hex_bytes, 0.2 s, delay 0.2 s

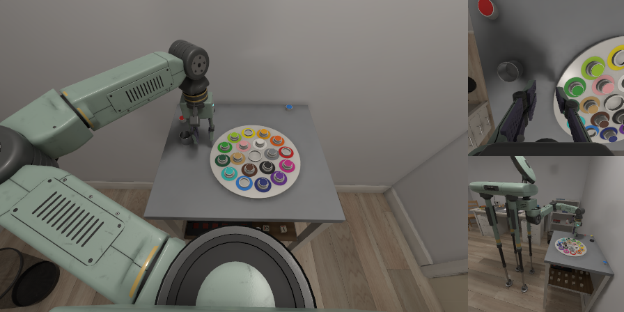R -99 461 431, 1 100 -1, 100 -1 1, 36. Base. Head 1 53. Camera 1324, 0 80 60, 100 0 0

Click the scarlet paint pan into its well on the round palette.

9D86AC7FE7FD8037D8B37800800800800800
